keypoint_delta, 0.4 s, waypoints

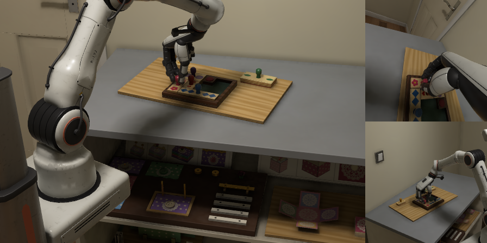R -38 886 1811, 1 100 -7, -61 6 79, 9, tips 21 52 177, 31 84 178, 6 81 175, -14 57 87, -30 56 78. Camera 1753, -1 50 86, 100 3 0

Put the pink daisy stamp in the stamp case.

R500500500503499496498500503t500497500i499503500m500503500r500500500l501500500
